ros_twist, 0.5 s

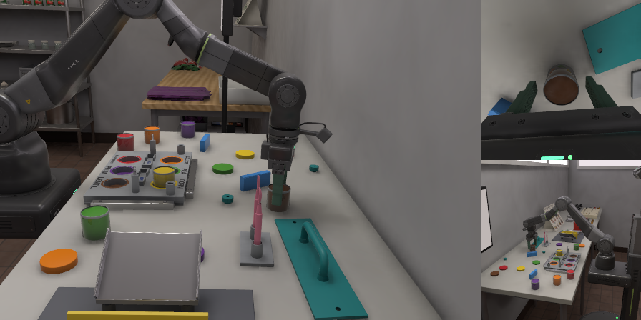R 698 -137 901, 0 0 -100, -25 -97 0, 78. Base. Camera 558 -970 1268, 6 94 -33, 100 -5 4

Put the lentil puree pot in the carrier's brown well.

twist: {linear: {x: 0.000, y: -0.001, z: -0.001}, angular: {x: 0.00, y: 0.01, z: -0.02}}
gripper: {position: 0.048}
cmd_vel: {linear: {x: 0.000, y: 0.000}, angular: {z: 0.000}}
